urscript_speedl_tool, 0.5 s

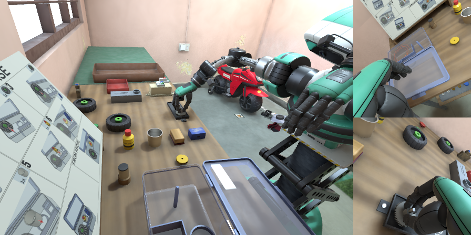R 56 418 762, -1 100 -2, -98 -2 -18, 6, tips 15 36 124, 24 57 125, 6 57 125, -10 42 57, -21 41 52. L 331 214 373, 1 100 0, 92 -1 39, 96, tips 15 12 123, 21 -106 124, 4 -106 125, -13 -107 122, -28 -104 102. Base. Camera 452, 4 52 85, 100 -8 0

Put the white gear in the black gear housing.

speedl(in_tool([0.000, 0.000, -0.002, 0.00, 0.00, 0.00]), a=5) # right
rq_move(211) # right
set_thumb([-0.002, -0.024, 0.005]) # right
set_index([0.002, 0.021, 0.003]) # right
set_middle([0.000, 0.017, 0.002]) # right
set_ring([0.000, -0.002, 0.002]) # right
set_little([0.000, -0.001, 0.002]) # right
speedl(in_tool([0.000, 0.000, 0.000, 0.00, 0.00, 0.00]), a=5) # left
rq_move(0) # left
set_thumb([0.000, 0.000, 0.000]) # left
set_index([0.000, 0.000, 0.000]) # left
set_middle([0.000, 0.000, 0.000]) # left
set_ring([0.000, 0.000, 0.000]) # left
set_little([0.000, 0.000, 0.000]) # left
set_base([0.000, 0.000, 0.000])
